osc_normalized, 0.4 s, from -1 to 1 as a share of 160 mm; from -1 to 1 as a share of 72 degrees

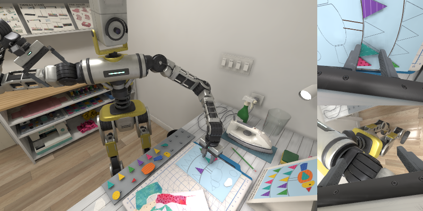R 127 -242 1264, -8 55 -83, 48 -71 -52, 110. L 397 390 800, 0 0 -100, -95 -32 0, 39. Base. Camera 832 -7 1489, -81 24 -54, 29 96 -2

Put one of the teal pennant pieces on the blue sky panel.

[0.000, 0.000, 0.000, 0.000, 0.000, 0.000, -1.00, -0.001, 0.003, -0.028, 0.000, -0.001, 0.005, 0.11, 0.000, 0.000, 0.000]
